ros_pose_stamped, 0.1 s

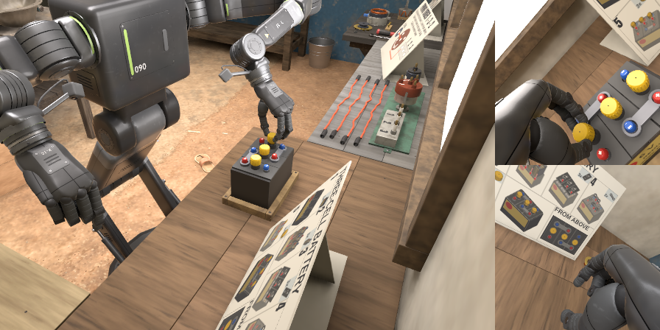R 323 -394 238, 0 0 -100, 100 0 0, 20, tips 15 22 124, 15 72 126, 6 44 74, -10 41 66, -21 39 59. L 369 116 157, 0 1 -100, -100 9 0, 18, tips 15 -29 124, 23 -63 125, 6 -63 125, -11 -43 56, -22 -42 51. Base. Camera 780 -587 671, -46 65 -61, 81 58 2
right_pose: {position: {x: 0.3228, y: -0.3936, z: 0.2375}, orientation: {x: -0.709, y: -0.706, z: -0.002, w: 0.001}}
right_gripper: {position: 0.0203}
right_thumb: {thumb_x: 0.0149, thumb_y: 0.0223, thumb_z: 0.1241}
right_index: {index_x: 0.0152, index_y: 0.0716, index_z: 0.1256}
right_middle: {middle_x: 0.0061, middle_y: 0.0436, middle_z: 0.0740}
right_ring: {ring_x: -0.0098, ring_y: 0.0405, ring_z: 0.0660}
right_little: {little_x: -0.0215, little_y: 0.0391, little_z: 0.0593}
left_pose: {position: {x: 0.3693, y: 0.1160, z: 0.1574}, orientation: {x: -0.675, y: 0.738, z: 0.004, w: 0.001}}
left_gripper: {position: 0.0183}
left_thumb: {thumb_x: 0.0152, thumb_y: -0.0294, thumb_z: 0.1239}
left_index: {index_x: 0.0233, index_y: -0.0627, index_z: 0.1252}
left_middle: {middle_x: 0.0059, middle_y: -0.0628, middle_z: 0.1246}
left_ring: {ring_x: -0.0105, ring_y: -0.0428, ring_z: 0.0556}
left_little: {little_x: -0.0221, little_y: -0.0420, little_z: 0.0508}
base: {forward: 0.0000, left: 0.0000, turn_left: 0.000}

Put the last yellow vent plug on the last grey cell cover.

right_pose: {position: {x: 0.3233, y: -0.3937, z: 0.2377}, orientation: {x: -0.709, y: -0.706, z: -0.002, w: 0.001}}
right_gripper: {position: 0.0201}
right_thumb: {thumb_x: 0.0150, thumb_y: 0.0223, thumb_z: 0.1241}
right_index: {index_x: 0.0152, index_y: 0.0708, index_z: 0.1255}
right_middle: {middle_x: 0.0063, middle_y: 0.0435, middle_z: 0.0741}
right_ring: {ring_x: -0.0099, ring_y: 0.0405, ring_z: 0.0661}
right_little: {little_x: -0.0213, little_y: 0.0390, little_z: 0.0588}
left_pose: {position: {x: 0.3690, y: 0.1163, z: 0.1551}, orientation: {x: -0.480, y: 0.877, z: 0.002, w: 0.001}}
left_gripper: {position: 0.0039}
left_thumb: {thumb_x: 0.0167, thumb_y: -0.0455, thumb_z: 0.1191}
left_index: {index_x: 0.0220, index_y: -0.0539, index_z: 0.1225}
left_middle: {middle_x: 0.0058, middle_y: -0.0563, middle_z: 0.1221}
left_ring: {ring_x: -0.0107, ring_y: -0.0430, ring_z: 0.0552}
left_little: {little_x: -0.0217, little_y: -0.0421, little_z: 0.0510}
base: {forward: 0.0002, left: -0.0001, turn_left: 0.000}
